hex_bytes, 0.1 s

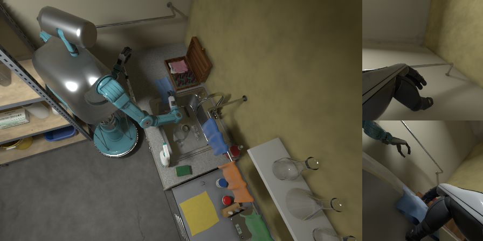R 93 1284 762, -14 71 69, -14 -70 70, 85, tips 15 -3 124, 21 97 126, 4 97 126. L -234 1087 1023, 47 11 88, -6 99 -9, 34, tips 15 -22 124, 21 -71 126, 4 -71 126. Base. Camera 1278, 14 91 40, 99 -15 0

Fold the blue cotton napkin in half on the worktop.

80681A80680080080028D8007DA7F380080D7F3800800800800800800800800800A66800800800800800800800800800800800800
